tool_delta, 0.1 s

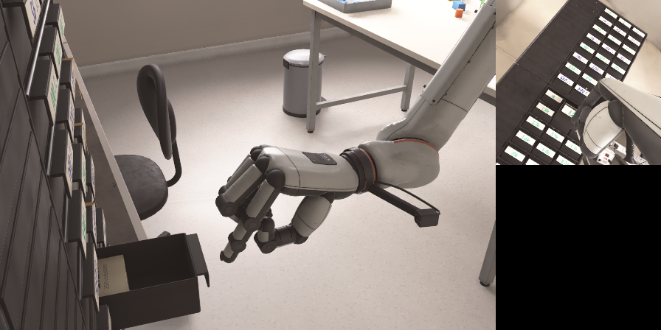R -28 448 519, -70 64 -31, -60 -77 -22, 0, tips 30 62 114, 25 68 177, 9 62 106, -14 57 94, -32 55 85. Camera 490, -1 52 85, 100 2 0

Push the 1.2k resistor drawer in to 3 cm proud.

R500502502t501501500i500500500m500500500r500500500l500500500
